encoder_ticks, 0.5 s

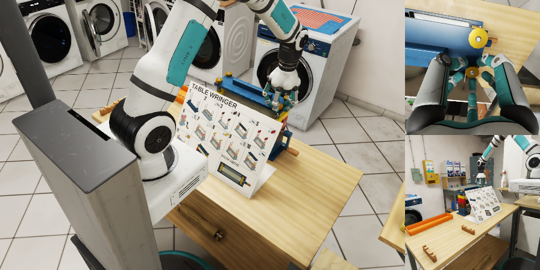R joints 7 31 99 0 49 128, 607 -70 260, 0 0 -100, -72 -70 0, 40, tips 0 -28 147, 26 -9 147, 17 22 146, -16 23 147, -27 -8 147. Torso joints 817. Base. Camera -221 -429 879, 56 50 -67, 66 -75 -1
2133,2403,3177,2049,2610,3506,40,0,-28,147,26,-9,147,17,22,146,-16,23,147,-27,-8,147,817,0,0,2048

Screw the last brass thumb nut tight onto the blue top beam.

2133,2341,3126,2048,2724,3480,40,0,-28,147,26,-9,147,17,22,147,-17,23,147,-27,-8,147,817,0,0,2048
